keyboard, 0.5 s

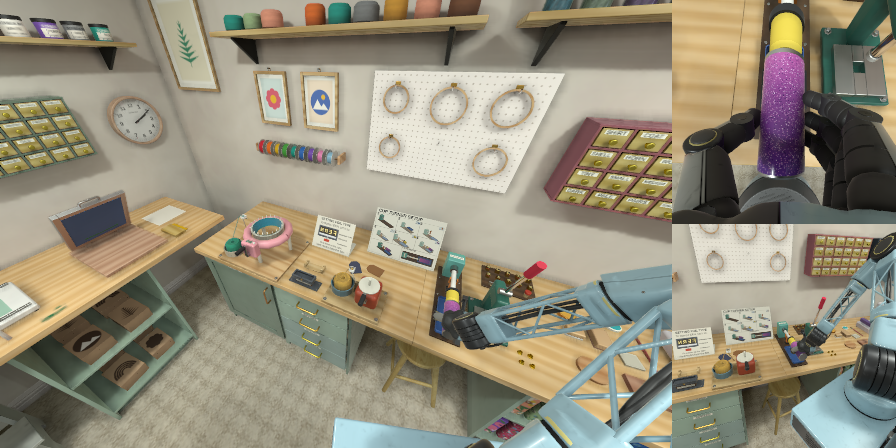R 472 858 502, 26 79 56, 90 1 -43, 53, tips 0 -41 175, 30 32 178, 0 36 178, -30 30 178. Base. Camera 968, 0 59 81, 100 0 0

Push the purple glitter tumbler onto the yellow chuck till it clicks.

> d5 f4 w9 e1 x14
